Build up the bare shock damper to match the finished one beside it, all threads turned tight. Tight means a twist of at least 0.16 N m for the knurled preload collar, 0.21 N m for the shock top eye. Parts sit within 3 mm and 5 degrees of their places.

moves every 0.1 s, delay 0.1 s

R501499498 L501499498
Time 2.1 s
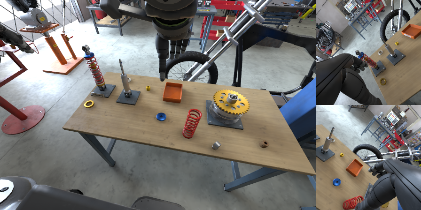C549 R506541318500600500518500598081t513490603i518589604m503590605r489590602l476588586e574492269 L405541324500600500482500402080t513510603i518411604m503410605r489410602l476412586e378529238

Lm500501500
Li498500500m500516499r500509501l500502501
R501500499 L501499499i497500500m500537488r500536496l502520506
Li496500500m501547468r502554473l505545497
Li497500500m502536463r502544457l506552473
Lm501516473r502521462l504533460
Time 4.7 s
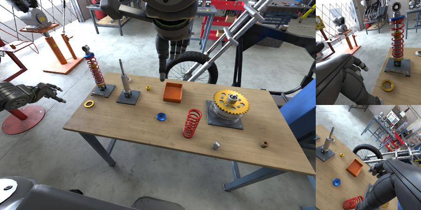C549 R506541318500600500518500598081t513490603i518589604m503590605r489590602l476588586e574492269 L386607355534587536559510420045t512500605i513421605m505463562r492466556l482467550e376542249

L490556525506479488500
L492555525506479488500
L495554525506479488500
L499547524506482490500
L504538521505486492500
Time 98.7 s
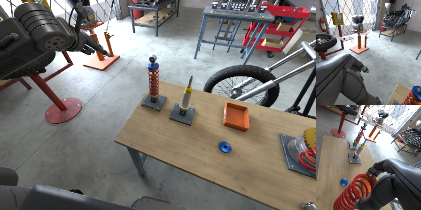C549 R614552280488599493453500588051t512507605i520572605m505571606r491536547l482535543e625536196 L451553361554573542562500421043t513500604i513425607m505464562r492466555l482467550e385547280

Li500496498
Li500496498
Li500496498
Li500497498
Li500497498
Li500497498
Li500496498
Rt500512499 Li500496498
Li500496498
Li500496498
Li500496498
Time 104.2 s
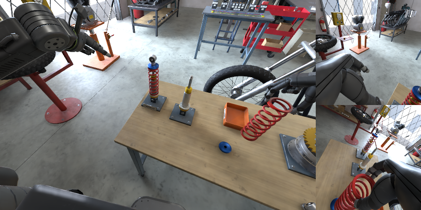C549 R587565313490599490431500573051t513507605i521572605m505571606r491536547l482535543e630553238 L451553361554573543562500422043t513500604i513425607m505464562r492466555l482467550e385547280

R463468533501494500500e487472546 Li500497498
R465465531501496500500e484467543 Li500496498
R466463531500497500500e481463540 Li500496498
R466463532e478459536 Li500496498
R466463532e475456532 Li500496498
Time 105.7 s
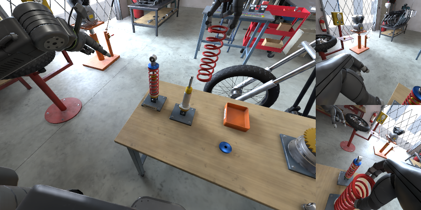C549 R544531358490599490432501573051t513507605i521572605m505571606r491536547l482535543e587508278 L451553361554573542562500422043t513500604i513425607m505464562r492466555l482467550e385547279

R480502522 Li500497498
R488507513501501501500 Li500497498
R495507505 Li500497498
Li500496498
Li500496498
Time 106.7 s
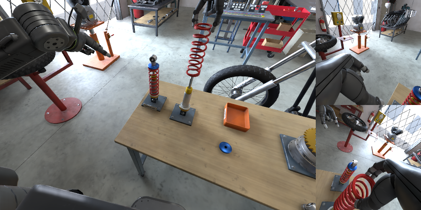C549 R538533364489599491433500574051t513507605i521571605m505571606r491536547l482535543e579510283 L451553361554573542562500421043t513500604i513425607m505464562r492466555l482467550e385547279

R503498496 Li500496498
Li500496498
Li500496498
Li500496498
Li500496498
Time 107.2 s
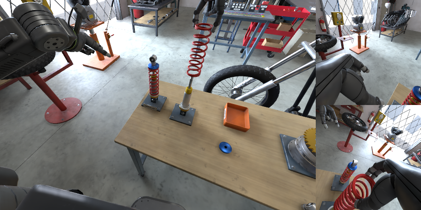C549 R539533364489599491433500574051t513507605i521571605m505571606r491536547l482535543e580510283 L451553361554573542562500421043t513500604i513425607m505464562r492466555l482467550e385547279

Li500496498
Li500497498
Li500497498
R501499497 Li500497498
R502508498500500501500 Li500496498
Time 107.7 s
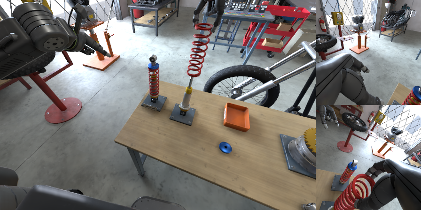C549 R539533364489599491433500574051t513507605i521571605m505571606r491536547l482535543e580510283 L451553361554573542562500421043t513500604i513425607m505464562r492466555l482467550e385547279

R503520498500500502500 Li500496498
R503536499 Li500496498
R503548499500500502500 Li500496498
R503555499t502513499i498493500 Li500496498
R502558498 Li500497498
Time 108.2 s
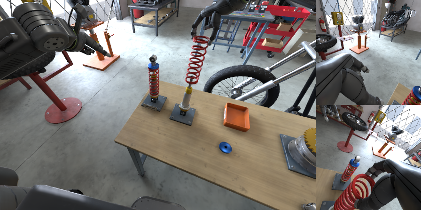C549 R539548364487599491433498574051t513507605i520572606m505571606r491536547l482535543e587515283 L451553361554573542562500421043t513500604i513425607m505464562r492466555l482467550e385547279

R501559497500500501500 Li500497498
R501559497 Li500497498
R501559497 Li500496498
R501557498 Li500496498
R501549498t500512499 Li500496498
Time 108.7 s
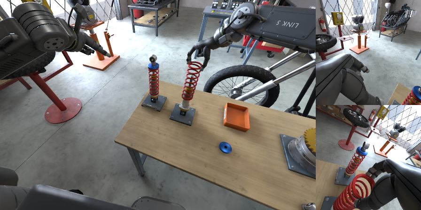C549 R539574364487599490433498574051t514507605i520572606m505571606r491536547l482535543e592524284 L451553361554573542562500421043t513500604i513425607m505464562r492466555l482467550e385547279

R501539498 Li500496498
R500528498 Li500496498
R500520498 Li500497498
R500511498 Li500497498
Li500497498
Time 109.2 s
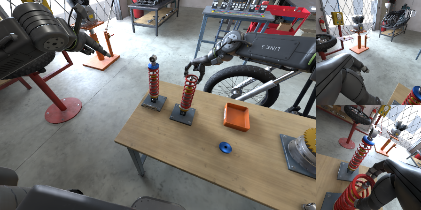C549 R539586364487599491433498574051t514507605i520572606m505571606r491536547l482535543e593529286 L451553361554573542562500421043t513500604i513425607m505464562r492466555l482467550e385547279

R501501498t499512499i500492500 Li500496498
Li500496498
Li500496498
Li500496498
Li500496498
Li500496498
Li500497498
Li500497498
Li500497498
Li500496498
Li500496498
Li500496498
Li500496498
Li500496498
Li500497498
Li500497498
Li500497498
Li500496498
Li500496498
Li500496498
Li500496498
Li500496498
Li500497498
Li500497498
Li500497498
Li500496498
Li500496498
Rt500508500i500495500m500497500 Li500496498
Rt500502500i500499500m500499500 Li500496498
Rt500499500i500501500m500501500 Li500496498
R501499499t500499500i500502500m500501500 Li500497498
R501495499t500498500i500502500m500502500 Li500497498
R503486500t500498500i500502500m500503500 Li500497498
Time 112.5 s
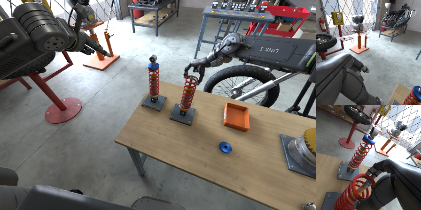C549 R539587364486599491433498574054t513506605i521573606m505572605r491536547l482535543e593530286 L451553361554573542562500421043t513500604i513425607m505464562r492466555l482467550e385547280

R504476500t500493500i500507500m500508500r500500501l500500501 Li500496498
R505467501500500499500t500492500i500508500m500510500r501497503l500498504 Li500496498
R506464501500500498500r500499504l500499503 Li500496498
R509467498499501499500r500498504l501498504 Li500496498
R514474493497503501500i499501500r500500505l501499503 Li500496498
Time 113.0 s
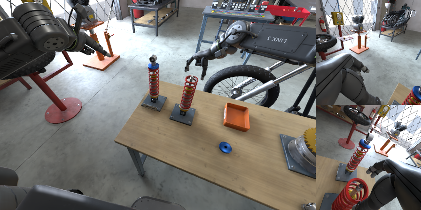C549 R541576365488599490433499574073t513497605i521582606m505582606r492535550l481534546e592525285 L451553361554573542562500421043t513500604i513425607m505464562r492466555l482467550e385547280

R521482484496505503500l501499503 Li500496498
R529490476495507506500r500500503 Li500497498
R537498466494508508500l500500501 Li500497498
R542506459493510510500l500500501 Li500497498
R544514454492510511500 Li500496498
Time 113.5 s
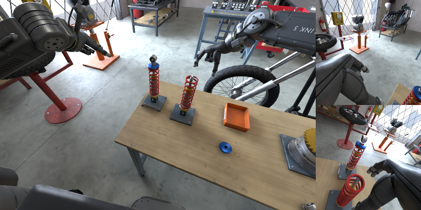C549 R550571359482597486439499579074t513496605i520583606m505583605r492534555l482533549e601523278 L451553361554573542562500421043t513500604i513425607m505464562r492466555l482467550e385547279

R544521453492511511500 Li500496498
R542526453493511510500 Li500496498
R540532454494511510500 Li500496498
R536536456494511509500 Li500496498
R532537461495510508500 Li500497498
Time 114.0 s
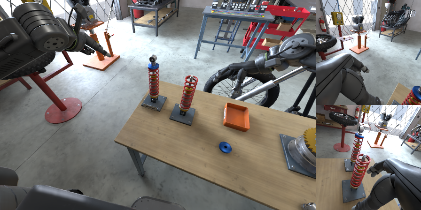C549 R568580339464591482453499588074t513496605i520583606m505583605r492534555l482533550e622531256 L451553361554573542562500421043t513500604i513425607m505464562r492466555l482467550e385547280

R526533468496508506500 Li500497498
R518525477498506505500e511513478 Li500497498
R510515487e505506489 Li500496498
R504507494499502501500e502502495 Li500496498
R501502497 Li500496498
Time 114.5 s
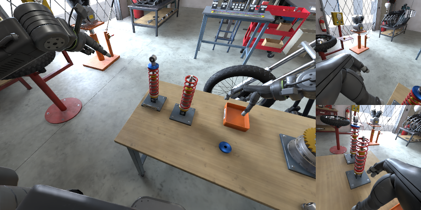C549 R577591329455587482462499593074t513496605i520583606m505583605r492534555l482533550e627536246 L451553361554573542562500421043t513500604i513425607m505464562r492466555l482467550e385547280

Li500496498
Li500496498
Li500497498
Li500497498
Li500497498
R499499500 Li500496498
Li500496498
R499499500 Li500496498
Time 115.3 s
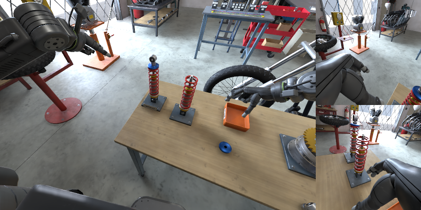C549 R577592328455587482463500593074t513496605i520583606m505583605r492534555l482533550e627536246 L451553361554573542562500421043t513500604i513425607m505464562r492466555l482467550e385547280

Li500496498
Li500496498
Li500497498
Li500497498
Li500497498
R498500499501499501500 Li500496498
R493500500502498504500 Li500496498
R488500501504498507500 Li500496498
R482500502506498511500 Li500496498
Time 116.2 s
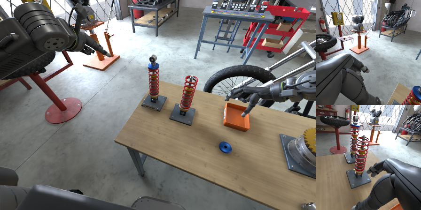C549 R575592329453586482462498592074t513496605i520583606m505583605r492534555l482533550e627538247 L451553361554573542562500421043t513500604i513425607m505464562r492466555l482467550e385547280

R479501503508498514500 Li500496498
R476500504510499517500 Li500496498
R477499505512501519500 Li500497498
R480499507513504520500 Li500497498
R486500509514508520500 Li500497498
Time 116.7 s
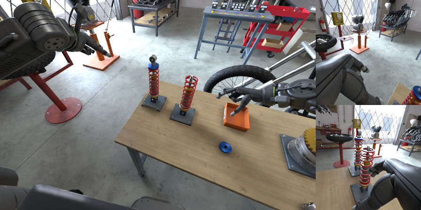C549 R566591331436576491462479590074t513496605i520583606m505583605r492534555l482533550e628547247 L451553361554573542562500421043t513500604i513425607m505464562r492466555l482467550e385547280

R494502510514512520500 Li500496498
R503506511512517518500 Li500496498
R514511510510521515500 Li500496498
R524518508506524511500 Li500496498
R532526504502526507500 Li500496498
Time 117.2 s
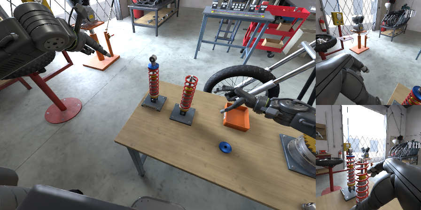C549 R564592336420559514485458589074t513496605i520583606m505583605r492534555l482533550e629558243 L451553361554573542562500421043t513500604i513425607m505464562r492466555l482467550e385547280

R538533499498527503500e501525472 Li500497498
R541540493493526499500 Li500497498
R542546485489523496500 Li500497498
R539549478485519493500 Li500496498
R536549471482515492500e499509471 Li500496498
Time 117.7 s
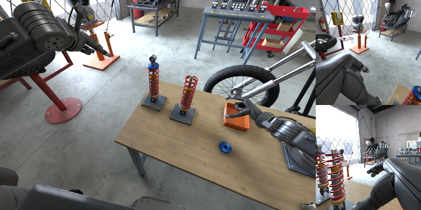C549 R581608336430558541521462590074t513496605i520583606m505583605r492534555l482533550e629570229 L451552361554573542562500421043t513500604i513425607m505464562r492466555l482467550e385547280

R531546467481511492500e500503473 Li500496498
R524543463480507493500e499503475 Li500496498
R517539461481503493500e500498479 Li500496498
R513533463483500494500e500497482 Li500497498
R508526466485498495500e500496485 Li500497498
